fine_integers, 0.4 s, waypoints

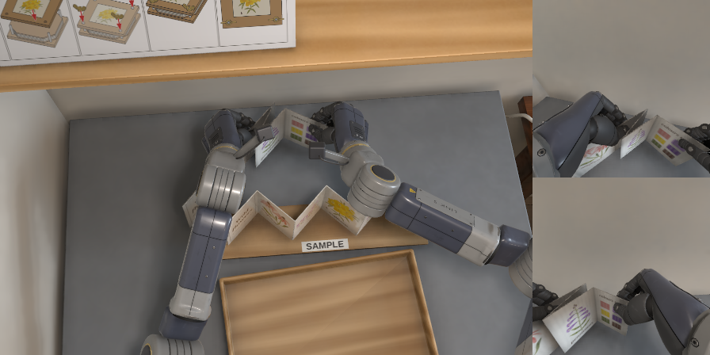R 670 -64 119, 43 41 -80, 84 -50 20, 0, tips 16 40 123, 20 51 125, 4 49 124, -12 47 121, -28 49 109. L 683 55 122, 25 -54 -80, -92 -40 -1, 0, tips 16 -41 124, 21 -53 126, 5 -51 125, -12 -46 119, -28 -50 110. Base. Camera 180 133 1229, 34 -7 -94, -20 -98 0
67031,-6437,11910,-24375,-14975,-9282,0,1588,4032,12299,2028,5124,12541,435,4872,12439,-1215,4657,12059,-2779,4878,10928,68299,5549,12196,22590,-14822,7574,0,1554,-4108,12355,2103,-5272,12591,456,-5087,12494,-1180,-4606,11927,-2780,-4977,10966,0,0,0

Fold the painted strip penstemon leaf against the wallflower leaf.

66468,-6415,11831,-24396,-14809,-9366,0,1687,7231,10499,1828,2622,11140,493,3999,11936,-1141,4529,11955,-2771,4875,10929,68120,5086,12109,22486,-15075,7600,24,1782,-7477,10520,1817,-2380,10991,462,-4932,12444,-1110,-4650,11918,-2770,-4964,10961,0,-3,3
